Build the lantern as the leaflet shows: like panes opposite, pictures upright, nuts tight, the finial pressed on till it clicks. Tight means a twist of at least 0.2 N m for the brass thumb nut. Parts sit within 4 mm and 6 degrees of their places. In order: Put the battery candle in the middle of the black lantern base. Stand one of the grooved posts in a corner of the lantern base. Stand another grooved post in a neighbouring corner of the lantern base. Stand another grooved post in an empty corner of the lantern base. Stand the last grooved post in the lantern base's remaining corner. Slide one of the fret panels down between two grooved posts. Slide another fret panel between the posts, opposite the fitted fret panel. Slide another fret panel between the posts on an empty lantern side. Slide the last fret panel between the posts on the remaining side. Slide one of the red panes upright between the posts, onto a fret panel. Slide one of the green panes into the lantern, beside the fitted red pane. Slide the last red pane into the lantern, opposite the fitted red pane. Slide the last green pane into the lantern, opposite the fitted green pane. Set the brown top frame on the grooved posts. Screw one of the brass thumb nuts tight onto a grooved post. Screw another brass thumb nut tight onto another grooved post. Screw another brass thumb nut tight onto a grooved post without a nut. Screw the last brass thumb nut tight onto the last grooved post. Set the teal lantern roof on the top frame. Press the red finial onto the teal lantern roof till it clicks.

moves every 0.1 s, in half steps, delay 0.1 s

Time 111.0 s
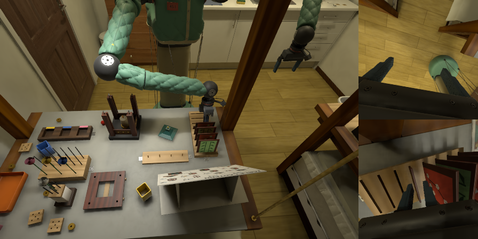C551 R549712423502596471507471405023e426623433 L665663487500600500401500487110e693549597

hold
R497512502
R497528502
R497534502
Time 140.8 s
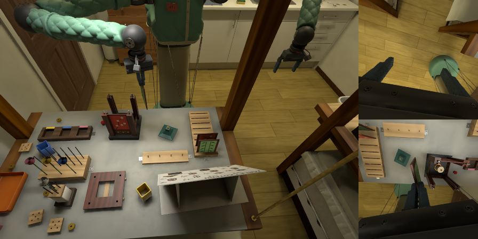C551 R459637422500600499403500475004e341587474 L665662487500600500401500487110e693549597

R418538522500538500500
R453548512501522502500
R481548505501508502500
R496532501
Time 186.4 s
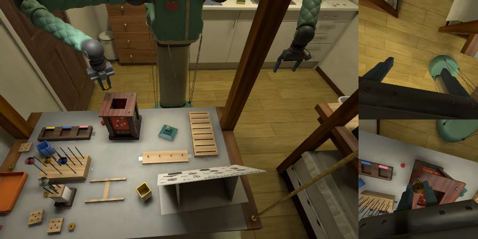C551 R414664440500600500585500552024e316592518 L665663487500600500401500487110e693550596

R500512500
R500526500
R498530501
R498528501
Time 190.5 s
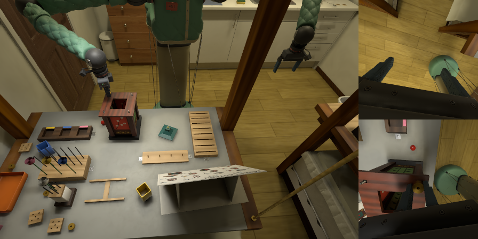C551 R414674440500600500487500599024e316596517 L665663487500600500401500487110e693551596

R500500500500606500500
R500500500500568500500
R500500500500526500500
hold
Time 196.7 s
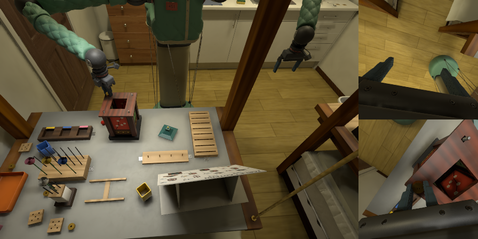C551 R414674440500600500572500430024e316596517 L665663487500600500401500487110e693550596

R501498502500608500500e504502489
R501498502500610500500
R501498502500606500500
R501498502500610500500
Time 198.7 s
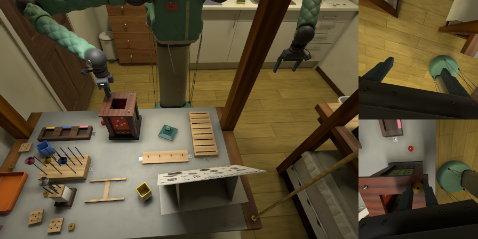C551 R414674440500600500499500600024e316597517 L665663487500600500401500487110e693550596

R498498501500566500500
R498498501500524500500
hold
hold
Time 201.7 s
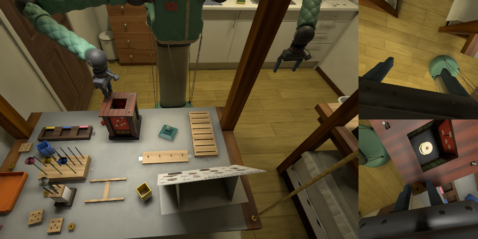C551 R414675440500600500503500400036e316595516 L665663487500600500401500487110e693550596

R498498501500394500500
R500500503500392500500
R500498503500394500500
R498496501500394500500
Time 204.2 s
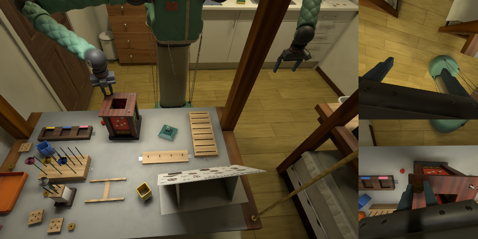C551 R414675440500600500599500510024e316595516 L665663487500600500401500487110e693550596

R500498503500606500500
R500498503500606500500
R500498503500608500500
R501498502500608500500
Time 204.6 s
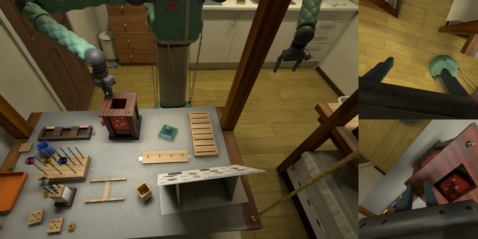C551 R414675440500600500578500437024e316595517 L665663487500600500401500487110e693550596

R501498502500608500500
R501498502500608500500e503502490
R501498502500606500500
R501498502500608500500
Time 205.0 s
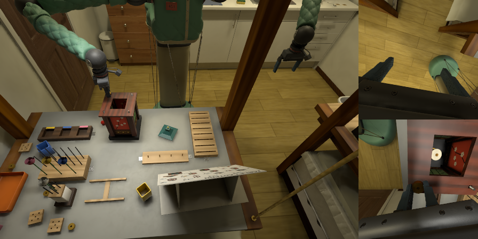C551 R414675440500600500512500401024e316596517 L665663487500600500401500487110e693550596

R501498502500610500500
R501498502500608500500
R501498502500606500500e503500490
R500498500500606500500
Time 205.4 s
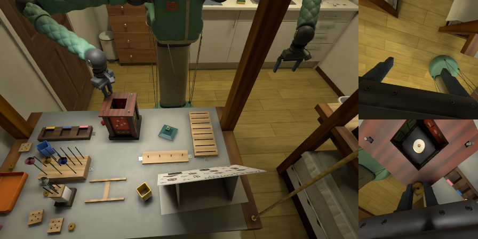C551 R414675440500600500437500422024e316596517 L665663487500600500401500487110e693550596

R502498499499606498500
R502498499499606498500
R500498500499610498500
R500498500499608498500
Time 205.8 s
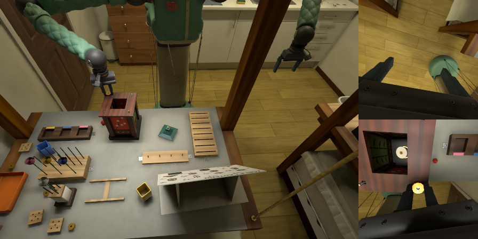C551 R414675440500600500401500489024e316597517 L665663487500600500401500487110e693551596

R500498500500608500500e503498490
R500498500500606500500
R499498498499608498500
R499498498500608500500
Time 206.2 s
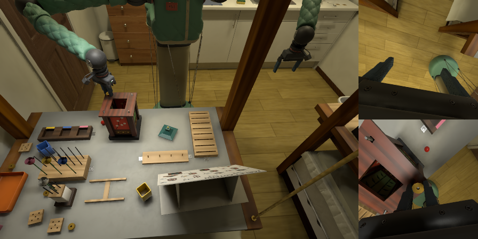C551 R414675440500600500422500563024e316596517 L665663487500600500401500487110e693551596

R499498498500608500500
R499498498498608501500
R497498500500606500500
R498498501500606500500
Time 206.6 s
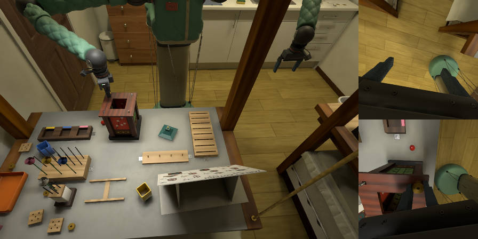C551 R414675440500600500489500599024e316597517 L665663487500600500401500487110e693551596

R498498501500600500500e501498494
R498498501500566500500
hold
hold
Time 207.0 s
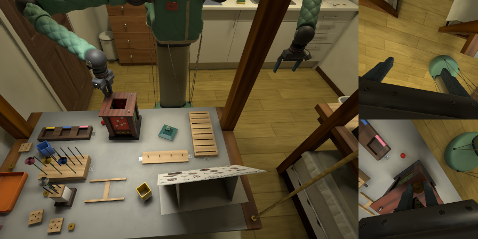C551 R414675440500600500536500593024e316597517 L665663487500600500401500487110e693550596

R498498501
R498498501500500500512
hold
hold
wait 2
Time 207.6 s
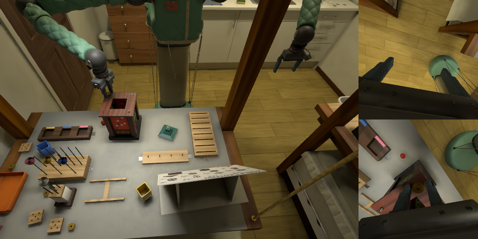C551 R414675440500600500536500593036e316597517 L665663487500600500401500487110e693550596

hold
R500498503500456500500
R498498501500412500500
R498498501500392500500
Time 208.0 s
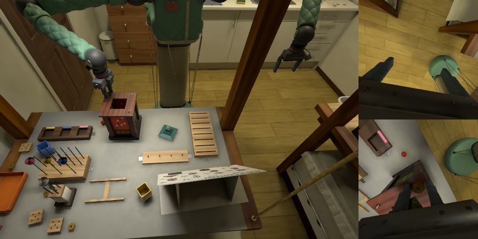C551 R414675440500600500507500600036e316597517 L665663487500600500401500487110e693550596

R497498502500392500500
R498498504499392498500
R500498503499394498500e501496494
R498498501498394501500
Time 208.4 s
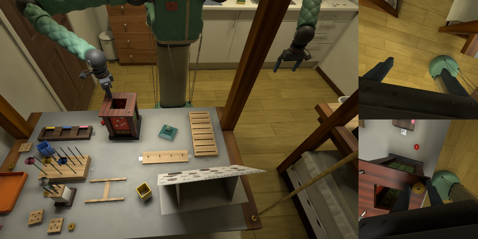C551 R414675440500600500434500575036e316596517 L665663487500600500401500487110e693550596

R498498501498392501500
R500498503500392500500
R498498501500392500500
R498498501500392500500
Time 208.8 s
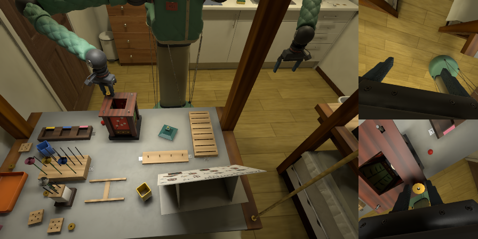C551 R414675440500600500400500507036e316596517 L665663487500600500401500487110e693550596

R498498501500390500500
R500498503500392500500e503496490
R500498503500394500500
R498496501500392500500
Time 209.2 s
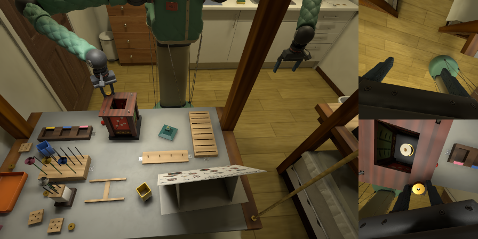C551 R414675440500600500424500435036e316596516 L665663487500600500401500487110e693550596

R498498501500392500500
R497498502500392500500
R498498504500394500500
R500498503500392500500
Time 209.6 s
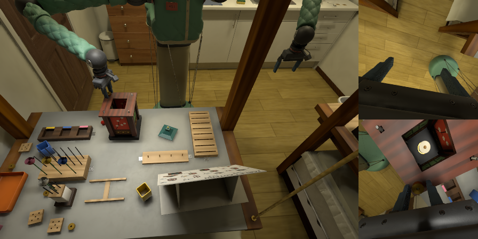C551 R414675440500600500493500400036e316596517 L665663487500600500401500487110e693550596

R498498501500398500500e503494490
R498498501500436500500
hold
R500500503502496499500
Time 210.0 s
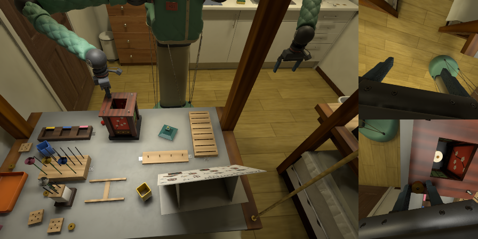C551 R414675440500600500540500408036e316595516 L665663487500600500401500487110e693550596

R498498501
hold
R498498501498500501474
hold
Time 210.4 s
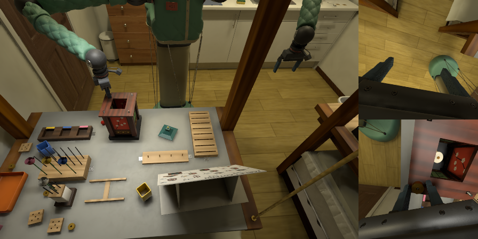C551 R414675440500600500541500409036e316595516 L665663487500600500401500487110e693550596

hold
hold
hold
hold
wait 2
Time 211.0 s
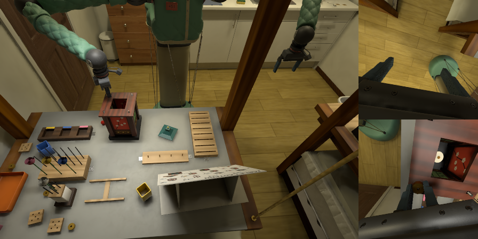C551 R414675440499600500541500409024e316595516 L665663487500600500401500487110e693550596

R500498500499546498500
R500498500499592498500
R500498500499614498500
R500498500499614498500
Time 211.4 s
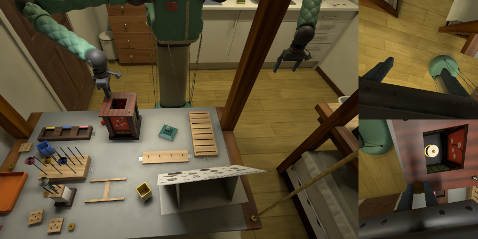C551 R414675440499600500490500401024e317596516 L665663487500600500401500487110e693550596

R500498500499614498500
R500498500499612498500
R500498500499614498500
R500498500497616500500e504500492
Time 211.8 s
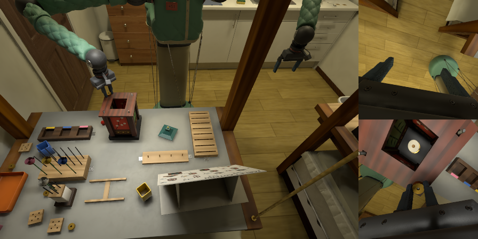C551 R414675440500600501420500440024e316597516 L665663487500600500401500487110e693550596

R500498500497614500500
R500498500497618500500
R500498500500614500500
R500498500500616500500
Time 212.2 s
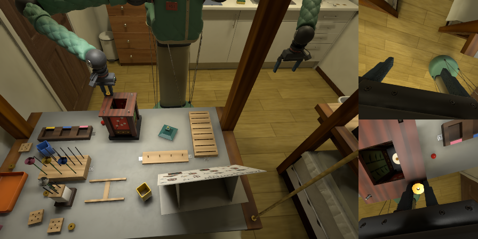C551 R414675440500600500402500518024e316597517 L665663487500600500401500487110e693550596

R500498500500616500500
R500498500498616501500e504500489
R500498500498616501500
R501498502500608500500
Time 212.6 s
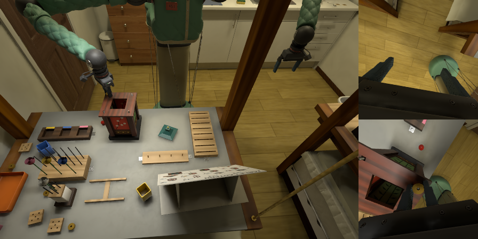C551 R414675440499600500446500584026e316596516 L665663487500600500401500487110e693550596

R501498502499572498500
R500498500499530498500
hold
hold
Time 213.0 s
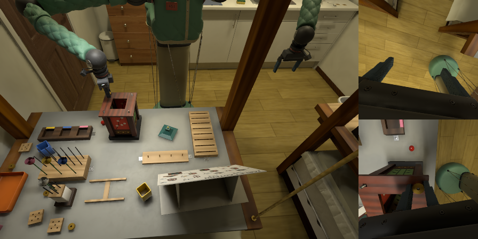C551 R414675440500600500475500597026e316597517 L665663487500600500401500487110e693550596

R500498500500502500510
hold
hold
hold
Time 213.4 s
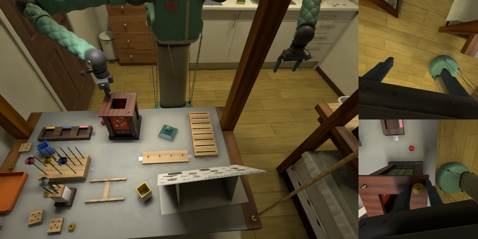C551 R414675439500600500475500597036e317597516 L665663487500600500401500487110e693550596

hold
R498496504
hold
hold
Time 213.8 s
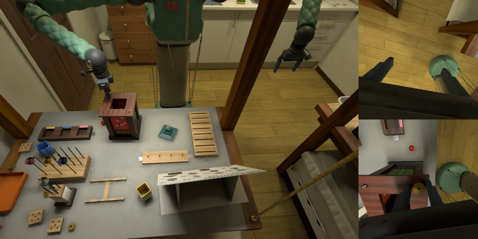C551 R414675440500600500476500597036e316597517 L665663487500600500401500487110e693550596

hold
R500478500 L503488520
R502454493 L506476543
R509430475 L510460571
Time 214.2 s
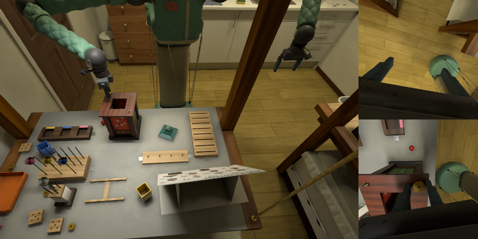C551 R415670439500600500476500597036e316596517 L666661491500600500401500487110e691544599

R514420456 L513454587
R520420435e525498435 L516448594
R524426425 L516448597
R528434419 L517450596
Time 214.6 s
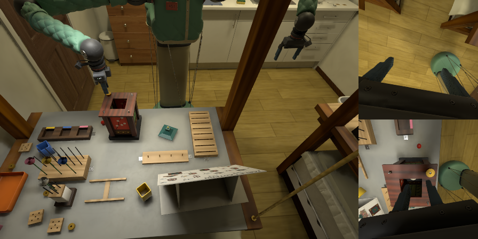C551 R419655427500600500476500597036e321595506 L669651510500600500401500487110e679523613

R529438418 L517450596
R529438418 L517450596
R529438421 L516452592
R529434418e547494421 L512460577
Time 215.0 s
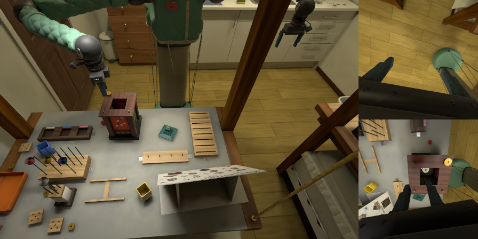C551 R425642409500600501476499597036e329596490 L672641529500600500401500487110e663509630

R528436419e548490426 L508472552
R529438418e553486425 L505486529e484494515
R533440415498500501500 L503494510
R529440418
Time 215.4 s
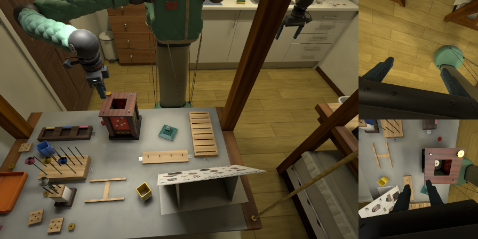C551 R432629391500600501476499597036e340593475 L673638536500600500401500487110e657507636

R527436422
R521450440
R513462459
R504480482
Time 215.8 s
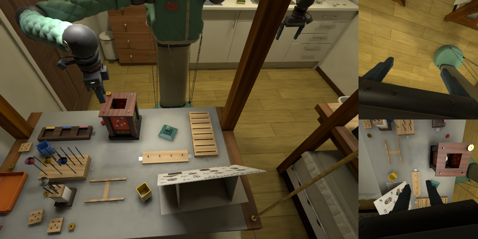C551 R437619377500600500476500597036e349590465 L674638536500600500401500487110e656506636

hold
hold
hold
L498498501
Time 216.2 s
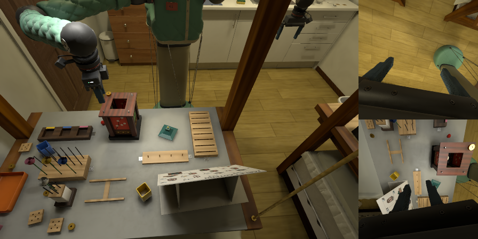C551 R437618377500600500475500597036e350590464 L674638536500600500401500487110e656506636

hold
L500500503
L501500502
hold
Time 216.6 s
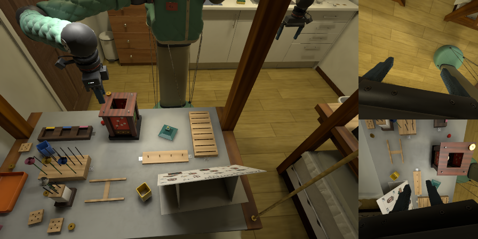C551 R437618377500600500475500597036e350590464 L674638536500600500401500487110e657507636

hold
hold
B502499498
B508493490
B517485478
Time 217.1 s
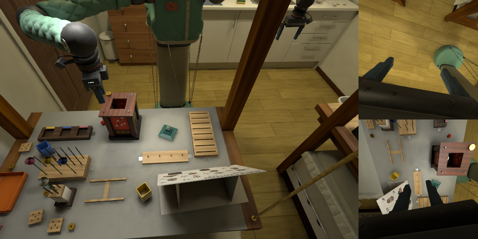C551 R436618377500600500476500597036e347590465 L674638535500600500401500488110e657507632

B525478468
B530473461
B534469455
B533469456
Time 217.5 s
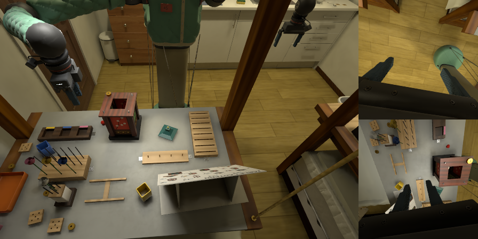C551 R406619372500600500486500599036e325590469 L659638505500600500400500498110e651507601

B531472459
B525478467
B518484476
hold
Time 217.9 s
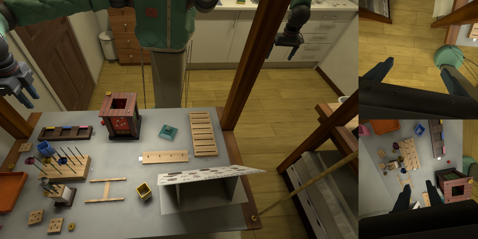C551 R373619370500600500497500600036e306589476 L639637476501600500400500509110e643506577

hold
hold
hold
hold
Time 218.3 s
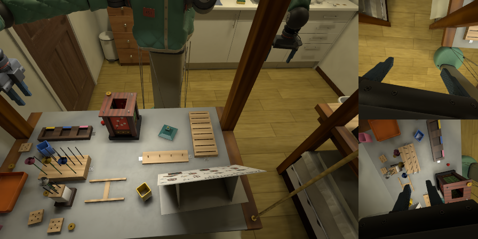C551 R372617372500600499498501600036e305589476 L638638474500600500400500510110e643507575

hold
hold
hold
hold
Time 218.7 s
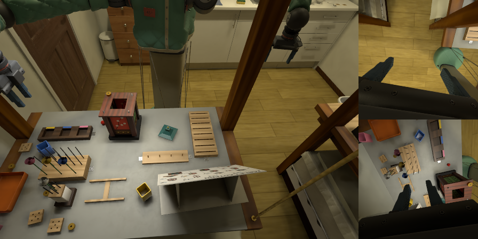C551 R371619370500600500498500600036e306590476 L637638473500600500400500510110e643507575

hold
hold
R498502501 L498500501
R498510501e505514491 L498508501e507514487
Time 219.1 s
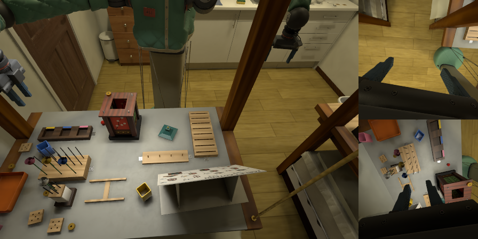C551 R372618371500600500497500600036e306590476 L638638474500600500400500510110e643507575

R498522501e505526491 L498520501e506528488
R497534502e505538493 L497532502e505540491
R497542502e505544493 L497540502e506546488
R498550504e503550495 L498550504e510550484
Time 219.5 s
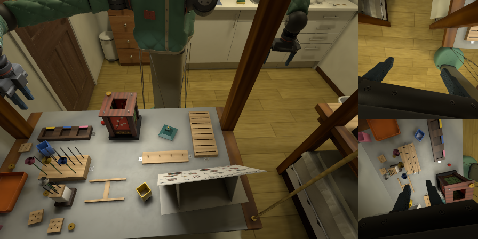C551 R372624371500600500498500600036e306597476 L638644474500600500400500510110e643514575

R500548503e505548493 L500550503e510548484
R500544503e505548493 L500546503e509548485
R500540503e505544493 L500538503e507546489
R498538504e505542493 L498536501e505544491
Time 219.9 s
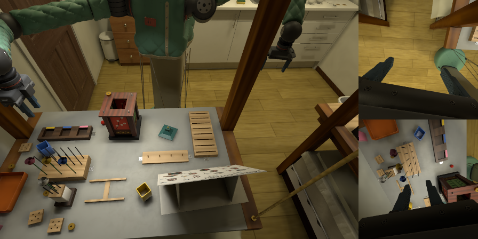C551 R372635371500600500497500600036e306606476 L638655474500600500400500510110e644523574

R498538504e505544493 L497536502e504546489
R497540502e505546493 L498538504e505546491
R497542502e505546493 L498540504e507546489
R498538501e505544493 L498538501e506544488
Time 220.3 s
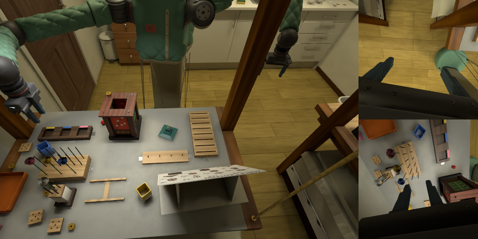C551 R372644371500600500497500600036e306615476 L638663474500600500400500510110e644532574

R500540503e505544493 L498540501e506546488
R500542503e505546493 L500542503e507548489
R498538504e505544493 L500538503e505546491
R498536501e505544493 L500536503e505544491
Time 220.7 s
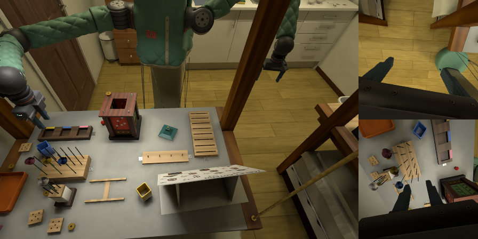C551 R372653371500600500498500600036e306624476 L638673474500600500400500510110e644541574

R497538502e505544493 L498536501e505544491
R498538504e505544493 L497536502e505544491
R500530503e505540493 L498530501e502542493
R500520503e505530491 L500520503e502534496
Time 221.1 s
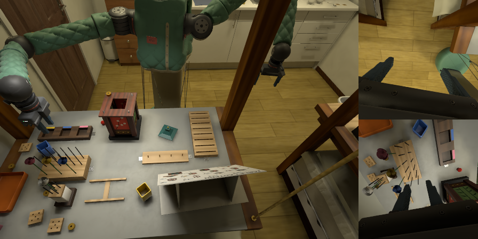C551 R372661371500600500498500600036e306632476 L638680474500600500400500510110e644549574

hold
hold
hold
hold
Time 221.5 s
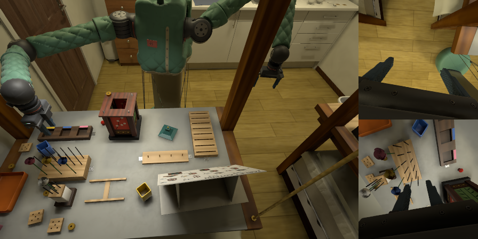C551 R372662371500600500498500600036e306634476 L638682474500600500400500510110e643551575

hold
hold
Re502484496
Re500462500 Le505504491
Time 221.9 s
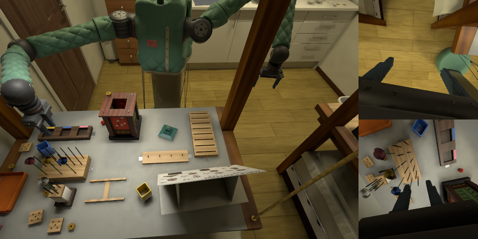C551 R372663371500600500497500600036e306632476 L638682474500600500400500510110e643551575

Re498452501 Le505504491
Re500452503
Re503448500
Re504450499
